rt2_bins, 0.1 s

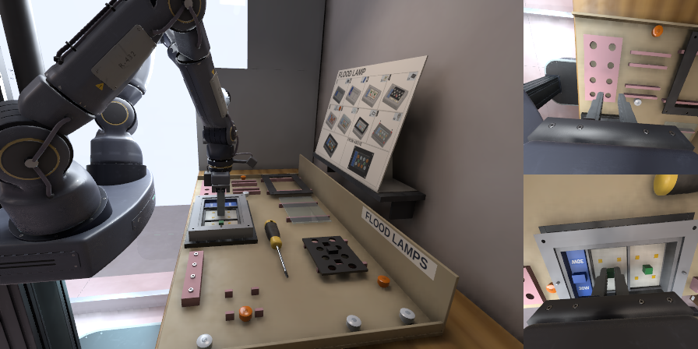R 366 28 39, -2 -2 -100, 0 -100 2, 12. L 367 253 119, 0 0 -100, 100 0 0, 26. Base. Camera 369 -672 365, 15 94 -30, 99 -15 2

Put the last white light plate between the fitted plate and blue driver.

0 128 128 128 128 128 128 202 128 128 128 128 128 128 194 128 128 128
